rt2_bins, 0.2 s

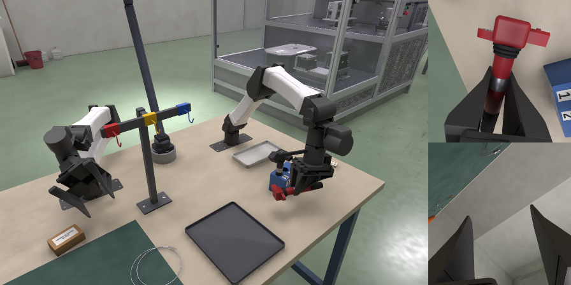R 270 -309 963, 97 5 -25, 7 88 47, 75. L 509 186 939, 13 -17 -98, -90 39 -19, 21. Camera 920 -380 1493, -71 49 -51, 57 82 -1

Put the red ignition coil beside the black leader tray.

0 128 128 128 128 128 128 0 109 104 129 136 125 80 216
